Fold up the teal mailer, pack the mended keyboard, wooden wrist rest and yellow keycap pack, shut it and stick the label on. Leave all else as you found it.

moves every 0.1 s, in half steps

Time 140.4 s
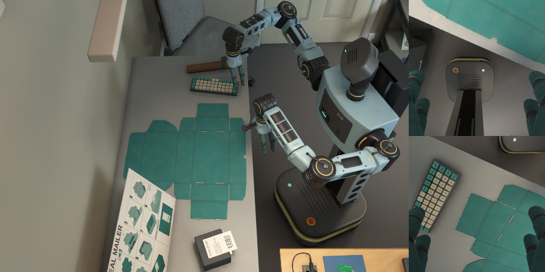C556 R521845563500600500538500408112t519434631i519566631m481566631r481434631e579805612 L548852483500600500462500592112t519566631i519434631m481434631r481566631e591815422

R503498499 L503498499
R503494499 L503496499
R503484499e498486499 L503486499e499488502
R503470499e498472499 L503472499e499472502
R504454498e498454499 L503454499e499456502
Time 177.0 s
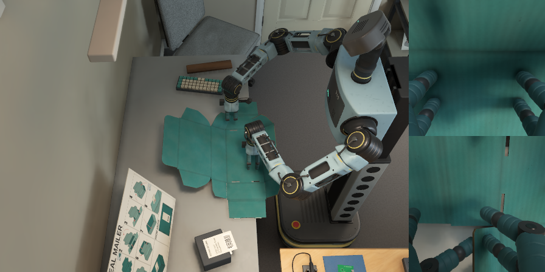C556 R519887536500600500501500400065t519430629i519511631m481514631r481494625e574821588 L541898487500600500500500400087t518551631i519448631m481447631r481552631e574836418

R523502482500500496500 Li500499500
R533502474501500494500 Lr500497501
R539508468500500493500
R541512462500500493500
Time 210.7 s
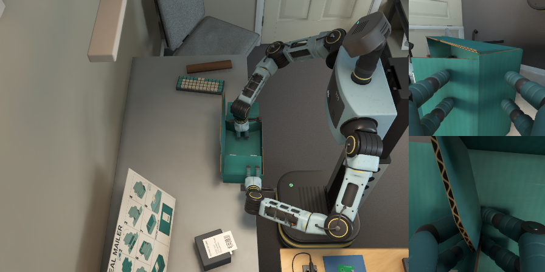C556 R531898521506599513505513401000t519497627i519510629m481507627r481492625e571828575 L539881455504559581497581441060t518538631i519462631m481463631r481538631e605833382

L503518537441500503500m500496500
L501526529440500505500
L498528518453500504500
L497526512470500503500
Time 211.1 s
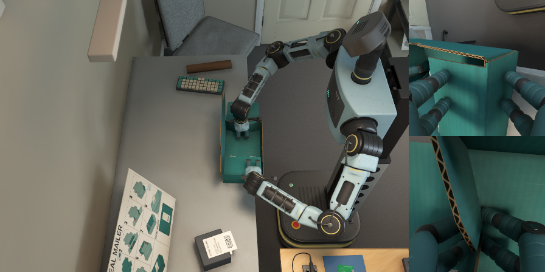C556 R531898521506599513505513401000t519497627i519510629m481507627r481492625e571828575 L539885460504580560496560420060t518538631i519462631m481460631r481538631e599832383

hold
L500510504493500500500m500501500
Lm500502500
Li500501501
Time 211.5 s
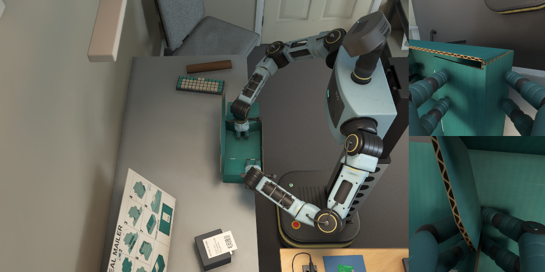C556 R531898521506599513505513401000t519497627i519510629m481507627r481492625e571828575 L539887460503584555495555416061t518538631i519461631m481460631r481538631e597832385

L499502502
Lm500502500
hold
Lt500499500m500502500r500499500
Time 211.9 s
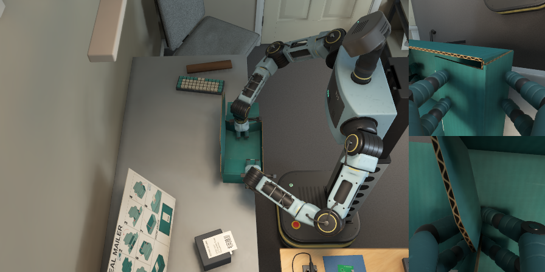C556 R531898521506599513505513401000t519497627i519510629m481507627r481492625e571828575 L539887460503584554495554416061t518538631i519461631m481461631r481538631e597832385

L499502502496500500500t500495500i500500499m500501500r500495500
L499504502490500501500
L501508503483500501500t500495500r500495500
L501512503473500502500t500495500r500495500
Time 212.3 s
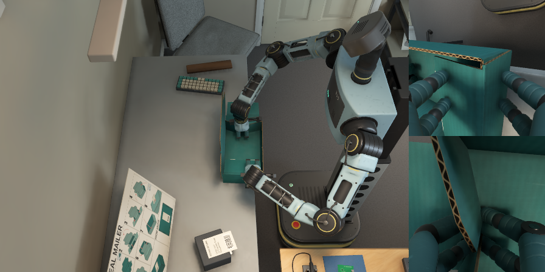C556 R531898521506599513505513401000t519497627i519510629m481507627r481492625e571828575 L539887460503586551495551414057t518534631i519461631m481461631r481534631e597832385

L501516503467500503500t500499500i500502500r500499500
L499518502466498502500t500495500i500511500m500511500r500492499
L498518499466498502500i500510500m500510500
L499518497466500502500t500494499i500510499m500511499r500491498
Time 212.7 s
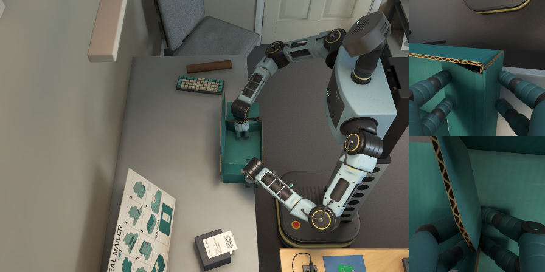C556 R531898521506599513505513401000t519497627i519510629m481507627r481492625e571828575 L539890460502593536495536407047t518529631i519466631m481466631r481529631e593833388

L498516496466500502500i500507499r500494499
L498516496468500501500
L498514496474500500500i500504500
L498510496480500502500t500495500i500507500m500507500r500494500
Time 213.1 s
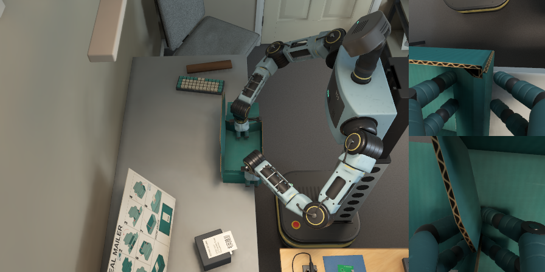C556 R531898521506599513505513401000t519497627i519510629m481507627r481492625e571828575 L539892459501598520495520402038t518526630i519471630m481471630r481524630e589834392

L499508497486500500500
Lt500495500i500507500m500507500r500495500
Lt500495500i500508499m500508499r500493499
Lt500494499i500509498m500509498r500491498
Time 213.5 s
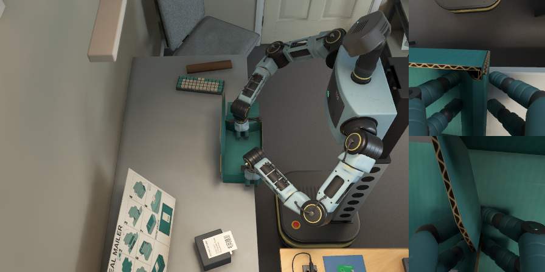C556 R531898521506599513505513401000t519497627i519510629m481507627r481492625e571828575 L539893458501599514495514401027t518520630i519477630m481477630r481519630e588834393

Lt500493498i500511497m500510497r500490497
R499500502500500500500 Lt500493498i500511497m500511497r500488497
Lt500493498i500510497m500511497r500488496
Lt500492498i500511497m500511497r500487496
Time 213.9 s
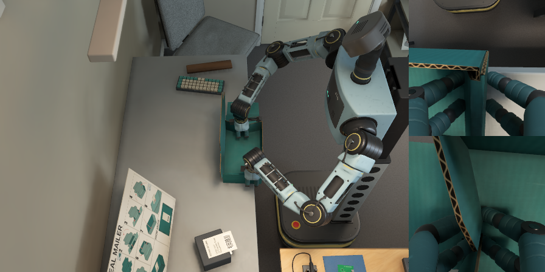C556 R531898522506599513505513401000t519497627i519511629m481508627r481492625e571828575 L539893458501599513495513401020t518517629i519481629m481481629r481517630e588834393

R500502500 L501498503i500512496m500512496r500485494
Lt500491497i500513496m500513496r500484494
Ri500486495 Lt500490496i500514495m500514495r500483493
Lt500489496i500515495m500514495r500482493
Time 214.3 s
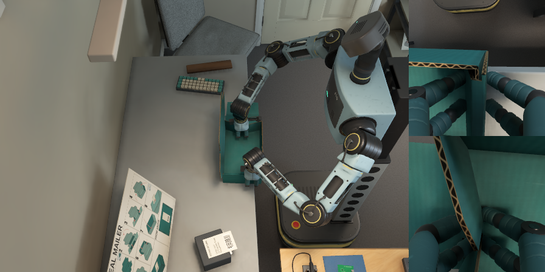C556 R531898522506599513505513401000t519497627i519511630m481508628r481492625e571828576 L539893458501599513495513401018t518517630i519482629m481482629r481516630e588834393

Li500515494m500515494r500480491
R503506499 Lt500488496i500517494m500516494r500479491
R503510499 L502500504t500487495i500518493m500518493r500478490
R503514499
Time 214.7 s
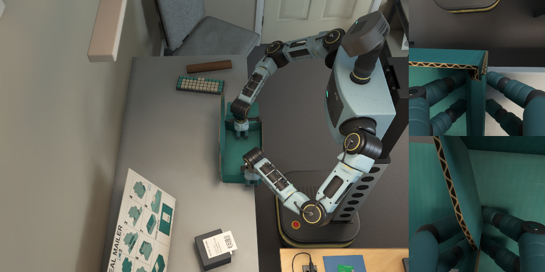C556 R531898522506599513505513401000t519497627i519511630m481508628r481492626e571828575 L539893458501599513495513401017t518516630i519482629m481482629r481516630e588834393

R503520499 L503502502499500502500t500486494i500520492m500520492r500476489
L502500501502500501500t500485494i500521491m500521491r500475488
R502520501 L502500501507500500500t500484493i500522490m500522490r500474487
L501496498515500498500i500523489m500523489r500473486
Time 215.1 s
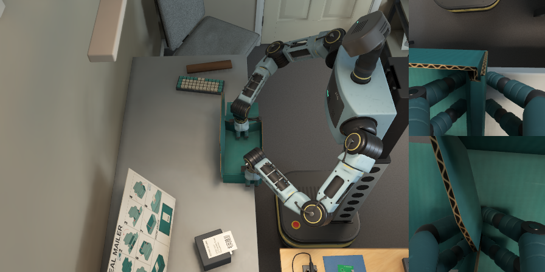C556 R531898521506599513505512401000t519497627i519511629m481507627r481491626e571828575 L539893458500599514495514401016t518515629i519483629m481483629r481515629e588834392

L499494497524500499500t500483492i500524488m500524488r500472485
L500492496530502497500
L499490497532502499500t500484492i500521489r500473484
L498490499527502498500t500487494i500516492m500516492r500476486
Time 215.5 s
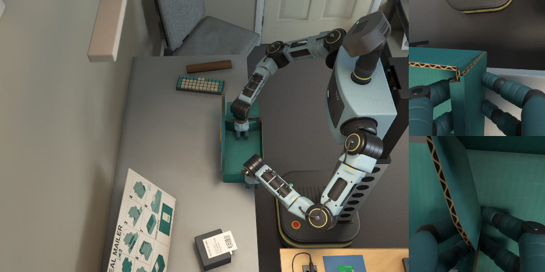C556 R531898521506599513505512401000t519497627i519510629m481507627r481491626e571828575 L539892457501596527495527404004t518510627i519490627m481490627r481510628e592833389

L498492499522500499500
L499494497t500488495i500518491m500517491
hold
L498498499t500490495i500520489m500519489r500478487
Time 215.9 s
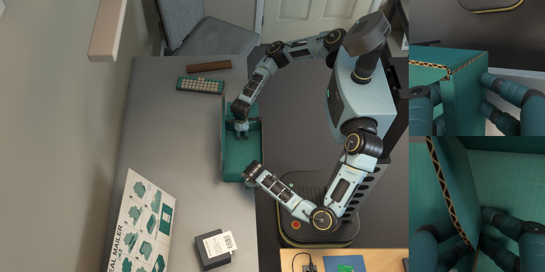C556 R531898521506599512505512401000t519497627i519510629m481507627r481491626e571828575 L539892456502594535495535407005t518509627i519488628m481488628r481509627e594832386

hold
hold
hold
L500494500t500494497i500513494m500512494r500486493
L500490500497502501500t500499499i500502499m500502499r500498499
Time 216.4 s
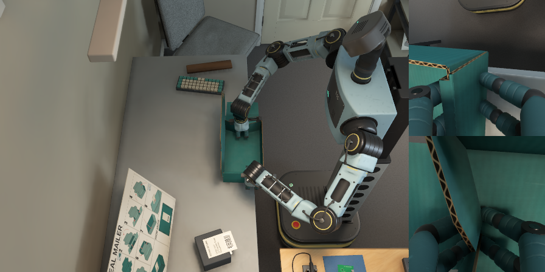C556 R531898521506599512505512401000t519497627i519510629m481507627r481491626e571828575 L539892456502593535495536407005t518509627i519488628m481488628r481509627e594832386

L499472502486502500500t500502500i500498500m500498500r500502500
L497452505471500501500t500504500i500497500m500497500r500504500
L492426509457500501500t500509501i500492500m500492500r500509501
L487412518447500502500t500516503i500487502m500487502r500516503
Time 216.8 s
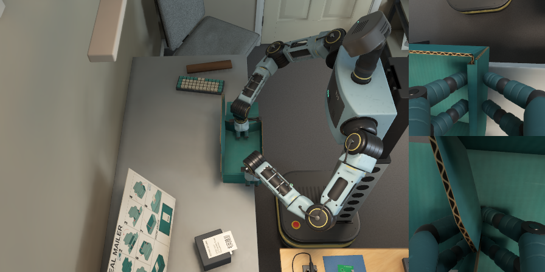C556 R531898521506599513505512401000t519497627i519511629m481507627r481491626e571828575 L538884457501598521495521402017t518516628i519482629m481483629r481516628e590831388

L474418531451500503500i500488502m500488502r500515503
L462436542463500503500t500509502m500491502
L454464547477500502500t500504501i500495501
L454486544
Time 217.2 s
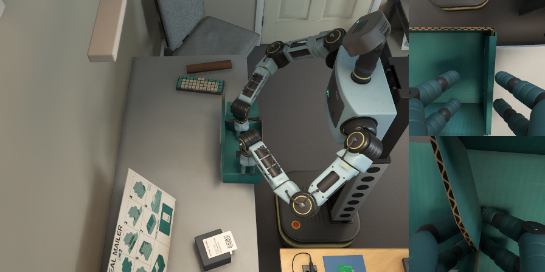C556 R531898521506599512505512401000t519497627i519511629m481507627r481491626e571828575 L533875462500600502494502400039t518528630i519472631m481472631r481528631e578829399

L464508532
L477520518m500499500
L489526507
L494528501500500500500
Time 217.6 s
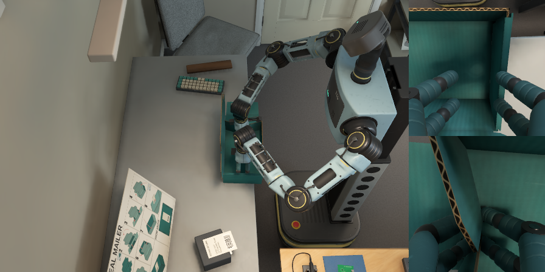C556 R531898521506599512505512401000t519497627i519511629m481507627r481491626e571828575 L529877465500600501494501400041t518528631i519471631m481471631r481528631e575830404

L498528499
L498526499
L498528499t500501501r500501501
L498530499
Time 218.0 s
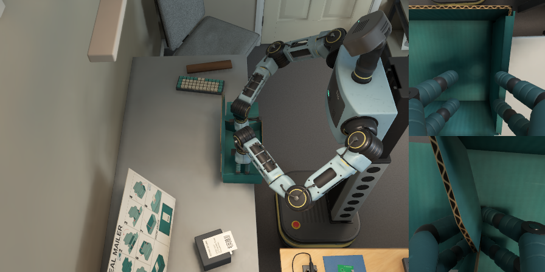C556 R531898521505599512505512401000t519497627i519511629m481507627r481491626e571828575 L529879465500600499495499400039t518527630i519471631m481471631r481527630e575830405

Lt500503502r500503502
hold
L499528497
Lt500504502r500504502
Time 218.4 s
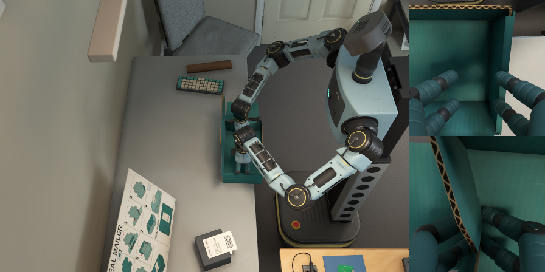C556 R531898521505599512505512401000t519497627i519511629m481507627r481491626e571828575 L529879465500600498495498400040t518527630i519471631m481471631r481527630e574830406

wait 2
Lt500505502r500504502
Rt500509495i500493498m500499500r500507497 Lr500505502
R502516501t500499500i500499500m500499500r500499500
R502512501t500498500i500502500m500502500r500498500 L499524497t501505502
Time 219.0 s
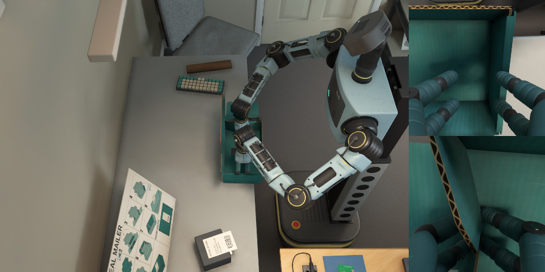C556 R531898521505599512505512401000t519495628i519511628m481507627r481489626e571828575 L529879465500600498495498400040t518528631i519471631m481471631r481528631e574830406

R502506501t500496500i500505501m500505501r500496501 L499522497r500505502
R502500501500500500500t500486501i500513502m500514503r500488502 L499520497
R503492499499502506500t500473502i500531502m500533504r500470504 L500518496t500505502
R503482492492506516500t500470502i500537501m500541503r500463502 L500516496t500505502
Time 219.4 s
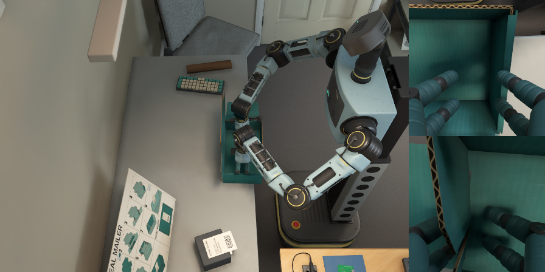C556 R532898522504599512504512401033t519476630i519524630m481520629r481471630e572828576 L529879466500600498495498400042t519529631i519471631m481471631r481529631e574830406

R505476484486512529500t500480502i500537500m500542501r500468501
R503474473482514536500t499492501i500522499m500533498r500489501
R501474461483512539500i500499501m500507500r500501501
R489482446486508534500m500494501r500507501 Lt499504501
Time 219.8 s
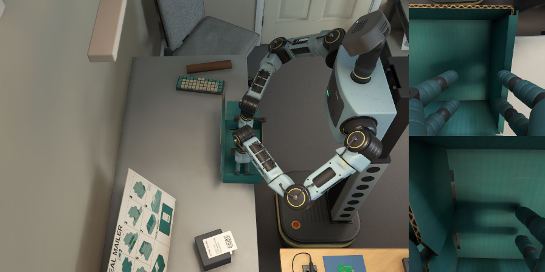C556 R532894518486599504496503400070t518462631i519548630m481553629r481453631e575828581 L529879466500600498495498400043t519530632i519471631m481471631r481530632e574830405

R474490432492504528500i500492501m500485502 Lt499503501
R459498430497502524500i500494500m500492501r500499500
R448502437499502521500i500495500m500493501r500499500 Lt499502501r500502501
R451502450501500517500t500503499m500496500r500504500 Lr500502500
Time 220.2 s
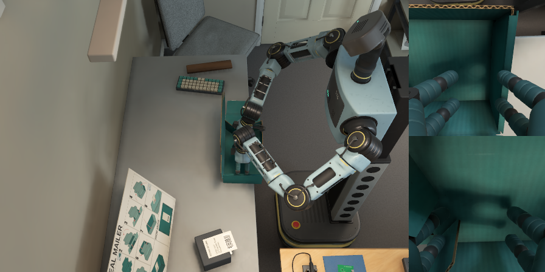C556 R525893508474597502495500400062t518462631i519541631m481542631r481453631e573830575 L529879466500600498495498400042t519530632i519471631m481471631r481530632e574830405

R461502468500500512500t500509499i500487500m500486500r500517500 Lr500501500
R481496481t500516497i500477497m500477497r500527497 Lt499502500
R503488492500500504500t500497501i500501500m500499500r500506500 Lt499502500
R525466497i500507500m500507500
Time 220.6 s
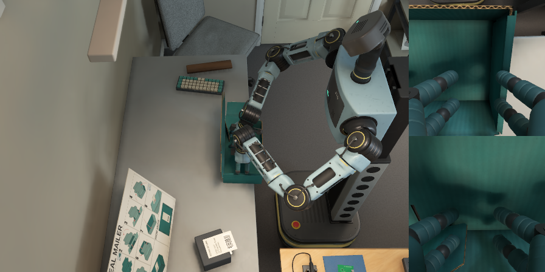C556 R522892505470595502494500400043t518470631i519529630m481529630r481469631e571830571 L529879466500600499495499400041t519529631i519471631m481471631r481529631e574830405

R545438504i500512501r500490501
R555416518498500499500r500492500 L500512496t499503501
R558402539495498497500 L500502496
R556414568487498490500e529460596 L500490504
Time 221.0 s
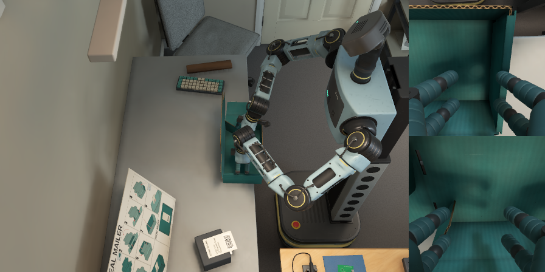C556 R530880508470595500495498400059t518463632i519538631m481538631r481460631e573828578 L529879465500600499495499400041t518529631i519471631m481471631r481529631e574830405

R552438601478496482500r500501500 L498474518
R553464627471496475500 L497476543
R554482647464494471500r500502500 L496494575t500499500r500499500
R555492657461494471500 L495534587t501498499
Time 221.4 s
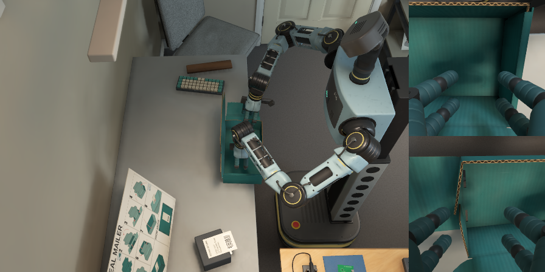C556 R538874526482597484496483401059t518463632i519538631m481538631r481461631e584821598 L528877472500600500495500400043t518531632i519471631m481471631r481531632e572830409

R553500661460494470500 L494576581r500498499
R551512657455494474500 L496602559
R550528649452494479500 L497608536
R548548641446496488500 L499596516
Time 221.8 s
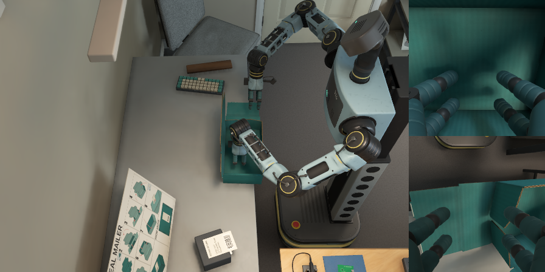C556 R547877550497592460496460408059t518463632i519538631m481538631r481462631e605807615 L527891482501600500495500400042t519529631i519471631m481471631r481529631e571833419

R546568637442500494500 L501576506
R544582634441502501500 L502554501
R542590633440504505500 L503534499
R538584616446504507500 L501520498
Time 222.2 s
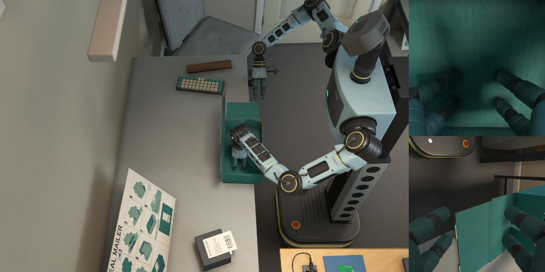C556 R554889570499574433495433426059t518463632i519538631m481538631r481462631e614801618 L527898483500600500494500400042t519530631i519472631m481472631r481529631e573836422

R530568592457502508500
R518544561470502507500
R510524532 Lt500499501m500499501r500500501
Li500498501
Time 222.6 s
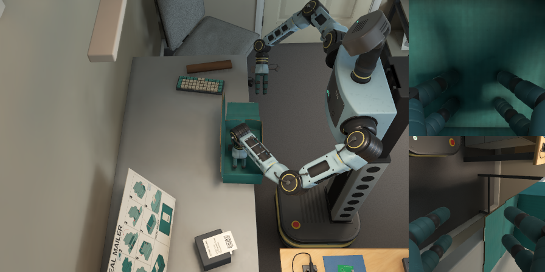C556 R558896580496562421497421438059t518463632i519538631m481538631r481462631e614808616 L527898483500600500494500400042t519530631i519472631m481472631r481529631e573836422

Lt500498500i500503500m500503500r500496500
Lt500494499i500508498m500509498r500491498
R498500499 Li500509498
Li500507499m500507499r500492499
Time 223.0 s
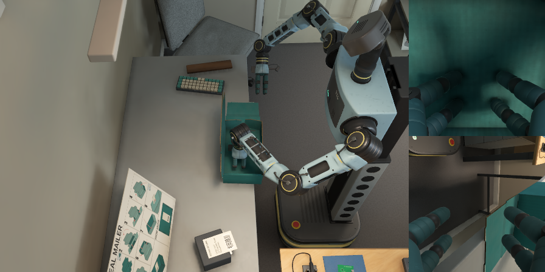C556 R558896580496562421497421439059t518463632i519538631m481538631r481462631e614809616 L527898482500600500494500400035t519529630i519477629m481477629r481523629e573836422

R497508498 Lt500496500i500502500m500502500r500498500
R494524494 Lt500497501i500498501m500499501r500502501
R492548490 Lt500498501i500496501m500498501r500504501
R491570487 Lm500497501
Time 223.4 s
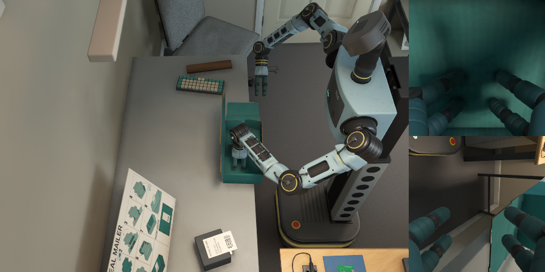C556 R557900579496561421497421439059t518463632i519538631m481538631r481462631e613811615 L527898482500600499494499400034t519529630i519478630m481477630r481523630e573836422

R493580481e471560470 Li500495501r500504501
R495576473 Lt500499501m500496501r500504501
R496554465 Li500495501r500504501
R498522458503500499500
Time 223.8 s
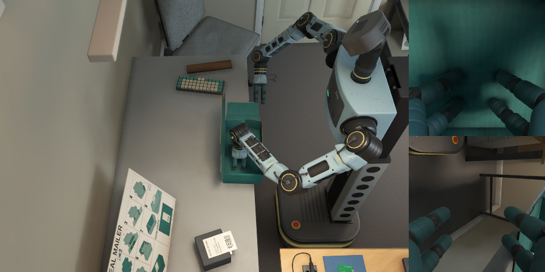C556 R556911575496561421497421439059t518463632i519538631m481538631r481462631e609820611 L527898482500600499494499400036t519529630i519477630m481477630r481524630e573836422

R498486458 Lm500495501r500504501
R498456466
R498436473 Lr500504501
R497424470 Li500496501
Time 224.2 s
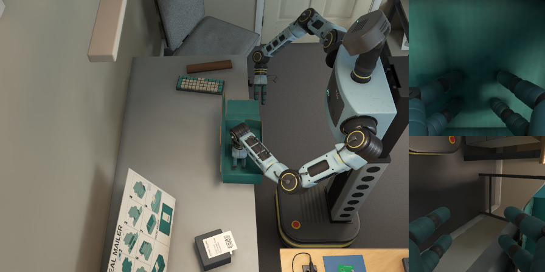C556 R556905571496562422497421438059t518463632i519538631m481534630r481462631e610817613 L527898483500600499494499400037t519530631i519476630m481476630r481525630e572835423

R496420465504498500500m500505501 Lt500499500
R496420462506496501500m500506501
R488426462508492505500m500507501
R476436464510488511500
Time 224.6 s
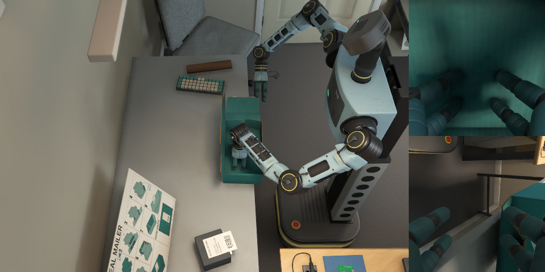C556 R555893566496564423499423436059t518463632i519538631m481538631r481462631e613808616 L527898483500600499494499400038t519529630i519476630m481475630r481524630e573836422

R461450464510488514500m500505501 Lr500504501
R446464462507490511500
R442476457504496505500
R449484447499504494500
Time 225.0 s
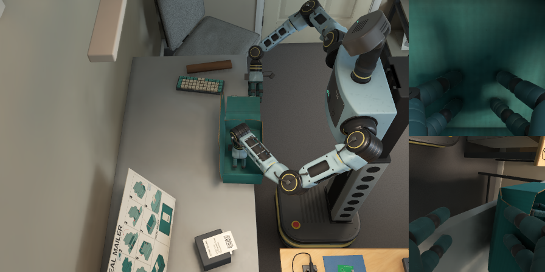C556 R547888560497567426506426433059t518463632i519538631m481540632r481462631e611808616 L527898483500600500494500400038t519529630i519475630m481475630r481524630e573836422

R462486436493510489500m500501500
R475488427490512486500
R485486422487510490500e480516490
R492484419487506494500m500501499
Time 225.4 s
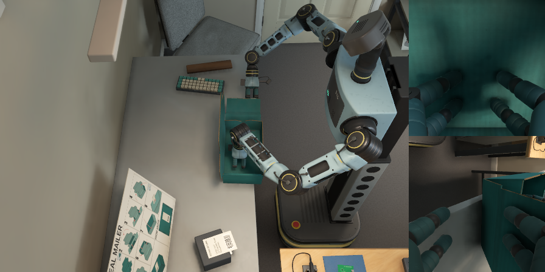C556 R543886549496563422498422437059t518463632i519538631m481539632r481462631e607812614 L527898483500600500494500400038t519529630i519475630m481475630r481524630e573836422

R495480417486502496500
R495480417487500499500m500501499
R497480418488500500500m500501500
R496482420490500501500
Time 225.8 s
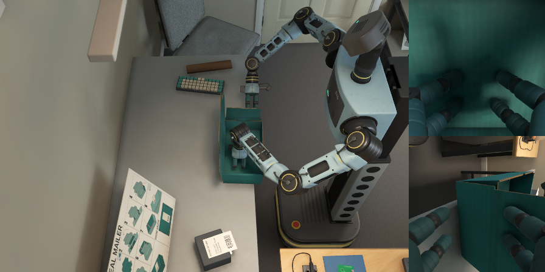C556 R543883537497557418497418443059t518463632i519538631m481538631r481462631e604814612 L527898483500600500494500400038t519529630i519475630m481475630r481524630e573836422

R496486424494500501500
R496490431502500501500
R499496438519500500500
R501504446539500498500
